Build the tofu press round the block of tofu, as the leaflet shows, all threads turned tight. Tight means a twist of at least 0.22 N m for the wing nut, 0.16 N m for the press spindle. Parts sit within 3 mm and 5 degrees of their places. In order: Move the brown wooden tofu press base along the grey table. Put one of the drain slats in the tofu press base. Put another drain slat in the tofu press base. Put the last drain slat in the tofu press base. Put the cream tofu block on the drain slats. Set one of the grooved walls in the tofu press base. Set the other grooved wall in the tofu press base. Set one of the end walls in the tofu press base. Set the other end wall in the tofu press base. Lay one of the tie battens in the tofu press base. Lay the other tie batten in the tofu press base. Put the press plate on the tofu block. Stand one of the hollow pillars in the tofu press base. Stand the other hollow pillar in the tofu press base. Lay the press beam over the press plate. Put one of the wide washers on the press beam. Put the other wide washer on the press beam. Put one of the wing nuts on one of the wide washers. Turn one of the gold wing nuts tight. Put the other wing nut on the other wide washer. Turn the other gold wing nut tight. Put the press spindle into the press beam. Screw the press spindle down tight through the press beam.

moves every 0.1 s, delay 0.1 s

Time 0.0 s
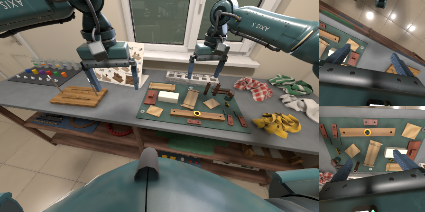C547 R547564352501600500400501493110e599522299 L466552319501600501400501493110e398510287

hold
R495495500
R486487500
R473477499501501500500
R461467499
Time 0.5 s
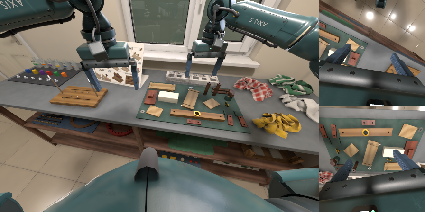C547 R543560352501600500400501493110e596521300 L466552319500600501400501493110e398510287

R452461499501501501500e462475511
R447461499e456468507
R448463499501501500500e452470505
R449466499502501500500
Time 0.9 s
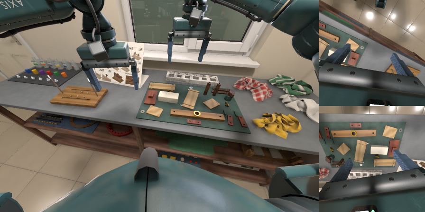C547 R521543352500600502400500495110e580510305 L466552319500600501400501493110e398510287

R458474499
R470482499
R484490500
R494497500
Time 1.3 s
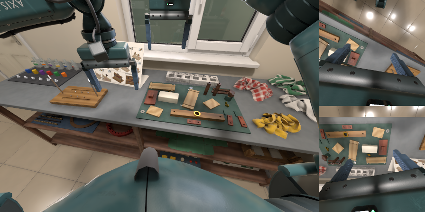C547 R504532351500600503400501495110e560503306 L466553319501600501400501493110e399510287

hold
hold
R502500500500501501500 L499501501500499500500
R509502497500503501500e512496497 L493505503500495500500
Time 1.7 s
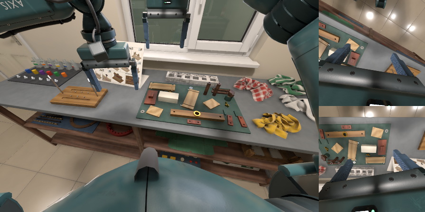C547 R504532351500600503400500496110e561503306 L466553319501600501400501492110e398510287

R518504493500505500500e523493493 L486510506500489500466
R530506487500509500500e538496491 L477518510500480500500
R541509482500512500500 L469525514500473500500
R549511479499514501500 L462531518500468500500
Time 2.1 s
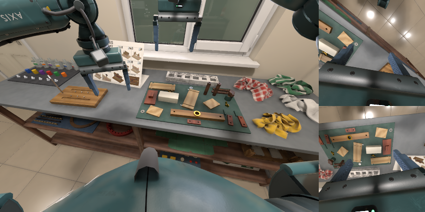C547 R514535347500600504400500506110e570501303 L458559322501600501405501470090e394512285

R553513478499516501500 L458535520500465500500
R554514477499516500500 L457537520500464500500
R554515477498516500500e550512473 L457539520500464501500
R554518477498516500500e547514470 L457542520500464501500
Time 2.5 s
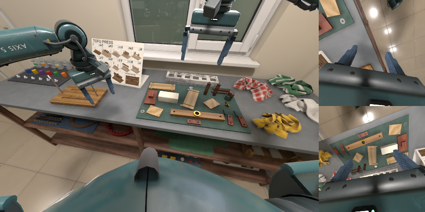C547 R537541337500600503404499529110e595505295 L440574331501600500434501425076e386521280

R554519477499516500500e544518468 L459542519500466500500
R553520478499516500500e540522466 L464537516500471500500
R552521478499515500500e536524464 L470531513500475501500
R552523478499515500500e532525462 L479523510500481501500
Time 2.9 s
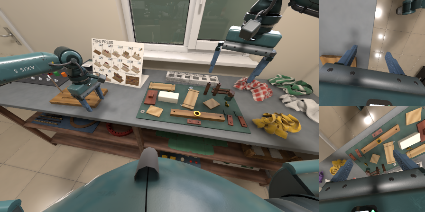C547 R564550326499600502416498554110e619516276 L421593340500600499482500402076e381530277

R551524478499515500500 L487515507501488500500
R550525478499515500500 L494507504501495500500
R550526479499515499500
R546525481499513499500
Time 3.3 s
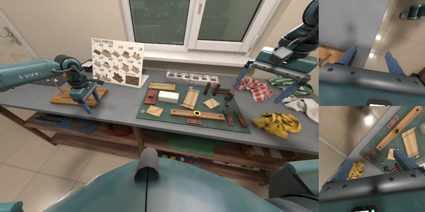C547 R584560317499600501429499570110e628526262 L417598342500600500493500400076e381531277

R539521483499511500500
R528515487499509500500
R519510492499506500500
R509505497
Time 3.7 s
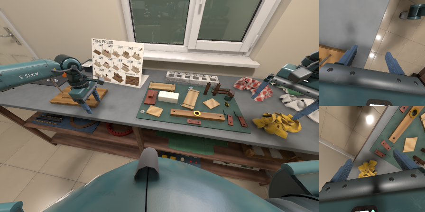C547 R599568310499600500441499581110e632536247 L417597342500600500492500400076e381531277

hold
R500500500500500499500
hold
hold
